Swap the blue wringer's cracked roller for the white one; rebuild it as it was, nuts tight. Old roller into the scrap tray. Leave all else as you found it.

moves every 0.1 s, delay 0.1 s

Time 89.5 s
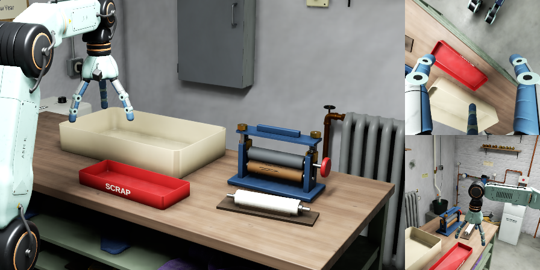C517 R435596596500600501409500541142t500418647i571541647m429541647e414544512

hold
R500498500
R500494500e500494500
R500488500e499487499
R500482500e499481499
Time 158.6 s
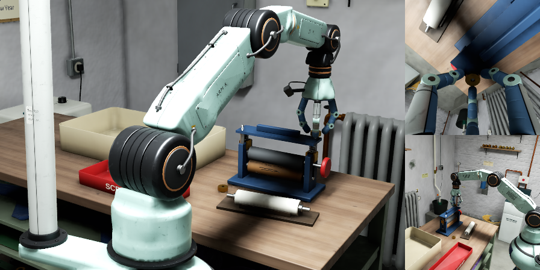C517 R577614617500600500542500591036t500474646i522513646m477513646e526541549

R500500500500554500500
R500500500500554500500
R500500500500555500500
R500500500500554500500
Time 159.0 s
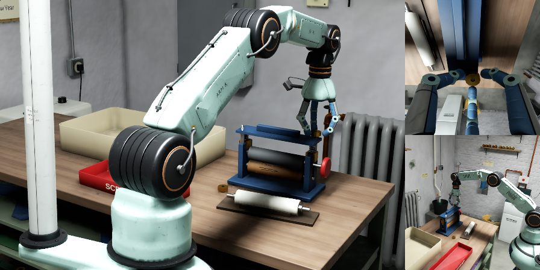C517 R577614617500600500592500540036t500474646i522513646m477513646e526541548

R500500500500555499500
R500500500500553499500
R500500500500554500500
R500501500500555500500
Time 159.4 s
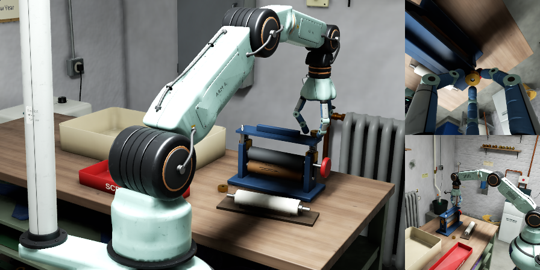C517 R577614617500600501591500460036t500474646i522513646m477513646e526541548

R500501500500555500500
R500500500500554500500
R500500500499554500500
R500500500499555500500
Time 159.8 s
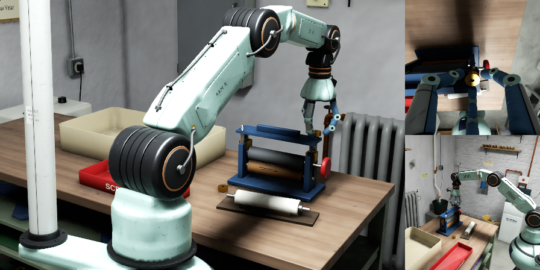C517 R577615617500600500532500405036t500474646i522513646m477513646e526541548

R500500500500554499500
R500500500500550499500
R499500500500532500500
hold
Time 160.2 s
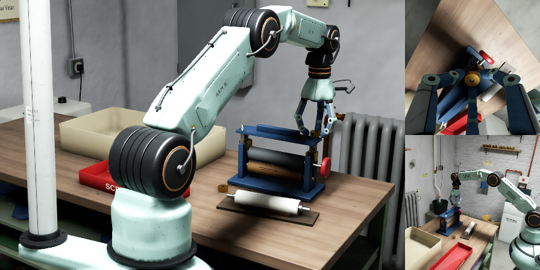C517 R577615617500600500457500410036t500474646i522513646m477513646e526541549

hold
R500500500500500500500
hold
Rt500504500i496498500m504498500
hold
Rm504498500
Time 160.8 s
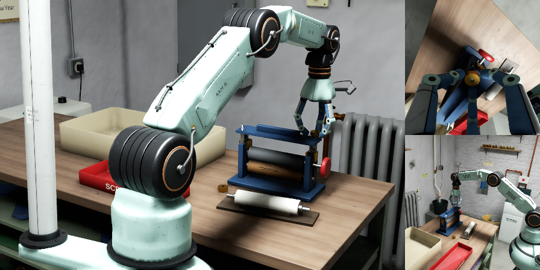C517 R577615617500600500454500411033t500476646i521512646m479512646e526541548

Rt500504500i496498500m504498500
Rt500499500i496498500m504498500
Ri499499500m504498500
Rt500502500i497498499m503498499
Rt500508497i491495495m509495495
Rt500513495i485491492m514492492
Rt500513494i483490491m516491491
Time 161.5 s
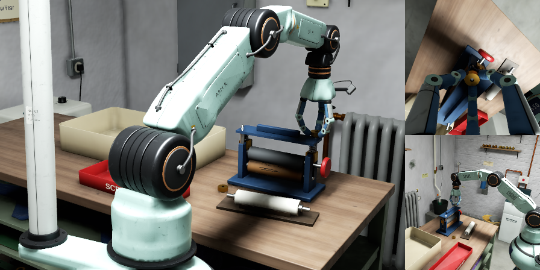C517 R577615617500600500454500411025t500478646i518510646m484510646e526541548

R501500500500498500500
R501499500500491500500t500512495i484491492
R500499500500481500500m515491492
R500499500500466500500i485491492
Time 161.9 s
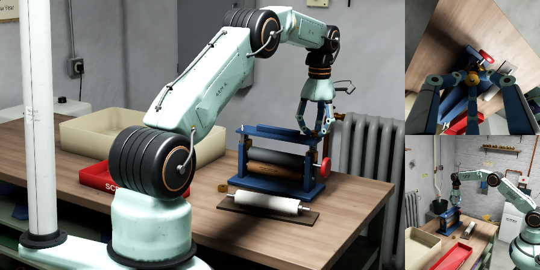C517 R577615617500600500467500405023t500479646i516511646m483509646e526541549

R500499500500453500500
R500499500500448500500
R500499500501445500500
R500499500501446501500
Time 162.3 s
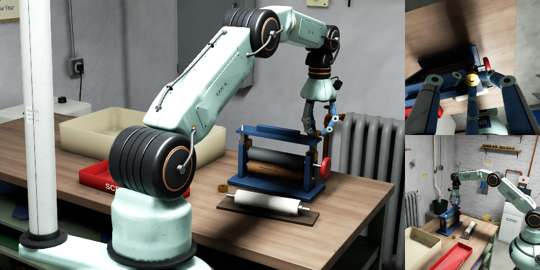C517 R577615617500600500532500405023t500479646i516511646m483509646e526541549

R499499500500446501500
R499500500500446500500i486489492m517493491
R499499500500446500500
R499499500500446500500
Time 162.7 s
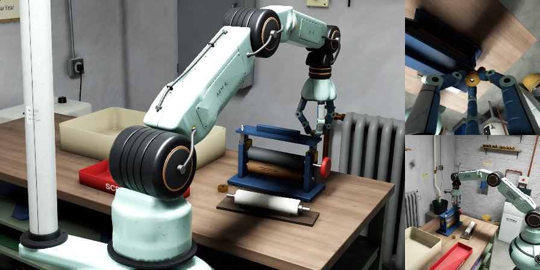C517 R578615617500600500591500459023t500480646i516511646m483509646e526541548

R499500500500445500500
R499499500500445501500
R499499500500446501500
R499499500500446500500
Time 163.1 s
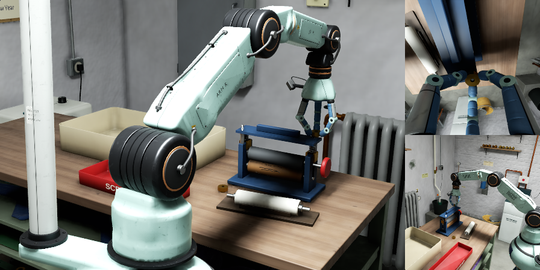C517 R578615617500600500591500540023t500480646i517511646m484510646e526541548

R499499499500446500500
R499500499500446501500
R499500500500446501500
R499499499500446500500m516493492
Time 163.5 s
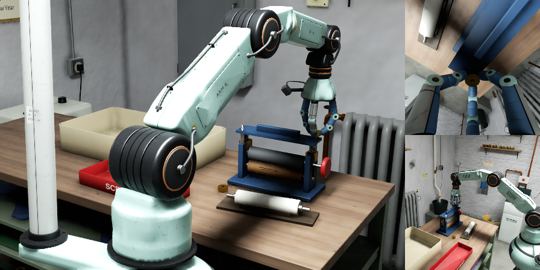C517 R577615617499600500532500595023t500480646i517511646m484510646e526541549

R499499499500445500500
R500499499500445500500
R500500500500447500500
R500500499500446500500
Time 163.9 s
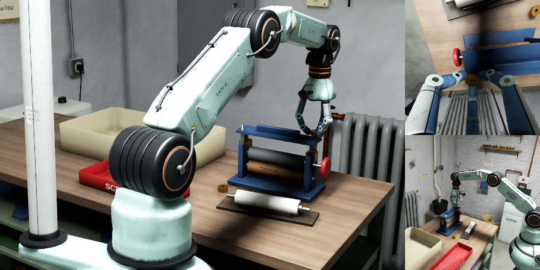C517 R577614617500600500452500588023t500480646i517510646m484511646e526541549

R500499499500445500500
R500499500500446500500
R500499500500447500500
R500499499500446500500
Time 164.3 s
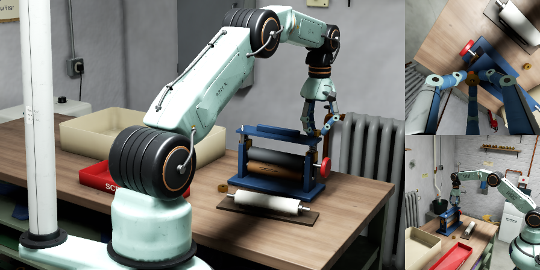C517 R577614617500600500403500524023t500480646i517510646m484510646e526541549

R500498500500446500500
R500498500500446500500i485491491
R500499500500449500500
R500499500500468500500
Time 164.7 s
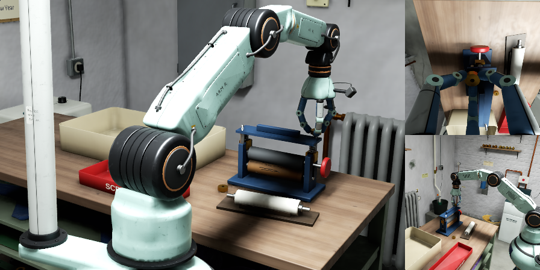C517 R577614617500600500421500439023t500480646i517511646m484510646e525541548

hold
hold
hold
R500491500
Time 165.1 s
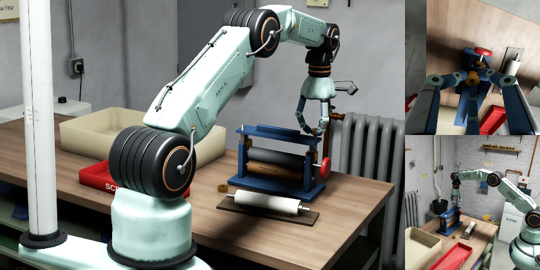C517 R577614617500600500427500431023t500480646i517511646m484510646e525541548

R500481498500502500500
R502474491500514500500
R505475483500527500500
R509483471500534500500
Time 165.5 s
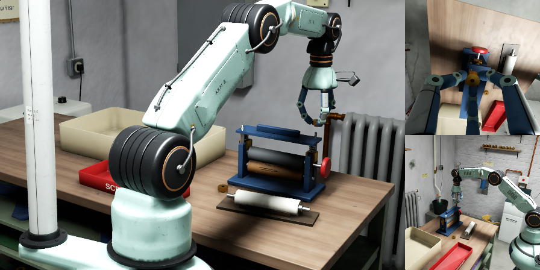C517 R578604614501600500414501448023t500480646i517511646m484510646e525536545

R511494462500536500500
R512502459499537500500
R511508459499538500500
R510515463500537500500
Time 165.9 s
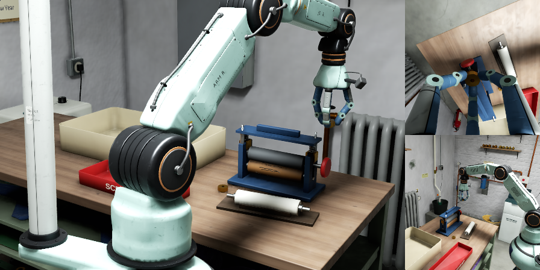C517 R583604596500600500400500502023t500480646i517511646m484510646e524526535

R510522466500538500500
R508531474499538500500
R505538482499538500500
R502541491499537500500
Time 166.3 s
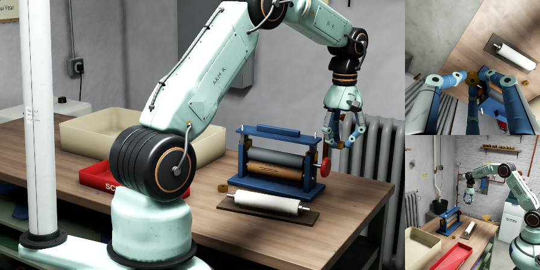C517 R587615585500600500414500551023t500480646i517511646m484510646e526524531

R501541497500537500500i484491492m517493491
R500543499500538500500
R499543499499537500500
R500543500499537499500
